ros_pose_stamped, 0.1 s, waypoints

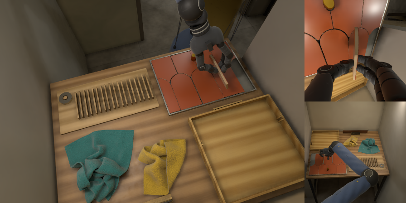R 692 239 101, -5 55 -83, -66 61 44, 3, tips 0 -13 176, 15 12 178, -15 13 177. Base. Camera 1184 265 711, -36 -25 -90, -52 85 -3
pose: {position: {x: 0.6924, y: 0.2387, z: 0.1009}, orientation: {x: -0.347, y: 0.893, z: 0.277, w: 0.079}}
gripper: {position: 0.0033}
thumb: {thumb_x: 0.0000, thumb_y: -0.0132, thumb_z: 0.1758}
index: {index_x: 0.0152, index_y: 0.0120, index_z: 0.1776}
middle: {middle_x: -0.0152, middle_y: 0.0132, middle_z: 0.1772}
base: {forward: 0.0000, left: 0.0000, turn_left: 0.000}

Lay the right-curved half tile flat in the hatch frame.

pose: {position: {x: 0.6578, y: 0.2760, z: 0.0972}, orientation: {x: -0.353, y: 0.893, z: 0.264, w: 0.087}}
gripper: {position: 0.0000}
thumb: {thumb_x: 0.0000, thumb_y: 0.0044, thumb_z: 0.1672}
index: {index_x: 0.0152, index_y: -0.0018, index_z: 0.1717}
middle: {middle_x: -0.0152, middle_y: 0.0007, middle_z: 0.1716}
base: {forward: 0.0000, left: 0.0000, turn_left: 0.001}
